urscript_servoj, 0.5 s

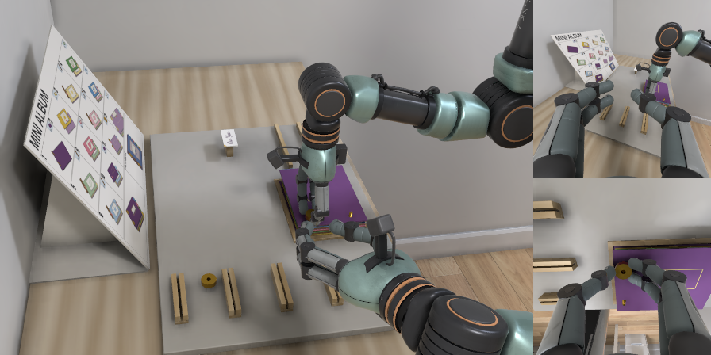R joints -1 -4 106 -4 -106 88, 410 -219 862, 0 0 -100, 1 -100 0, 16, tips 0 -17 145, 12 16 146, -12 16 146. L joints -1 5 106 79 -76 18, 475 41 1045, 28 -94 -20, -96 -29 0, 23, tips 0 21 145, 12 -20 146, -12 -19 146. Torso joints 812. Base. Camera 669 601 1554, -17 -79 -59, -98 19 3
servoj([-0.0095, -0.0716, 1.8528, -0.0750, -1.8419, 1.5356]) # right
rq_move(222) # right
set_thumb([0.000, -0.017, 0.145]) # right
set_index([0.012, 0.016, 0.146]) # right
set_middle([-0.012, 0.016, 0.146]) # right
servoj([-0.0185, 0.0861, 1.8456, 1.3800, -1.3235, 0.3228]) # left
rq_move(208) # left
set_thumb([0.000, 0.021, 0.145]) # left
set_index([0.012, -0.020, 0.146]) # left
set_middle([-0.012, -0.019, 0.146]) # left
set_torso([0.812])
set_base([0.000, 0.000, 0.0000])

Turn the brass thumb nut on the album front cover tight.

servoj([-0.0080, -0.0676, 1.8512, -0.0698, -1.8385, 2.6631]) # right
rq_move(253) # right
set_thumb([0.000, -0.009, 0.142]) # right
set_index([0.012, 0.011, 0.145]) # right
set_middle([-0.012, 0.012, 0.145]) # right
servoj([-0.0200, 0.0863, 1.8477, 1.3798, -1.3234, 0.3232]) # left
set_base([0.000, 0.000, 0.0001])
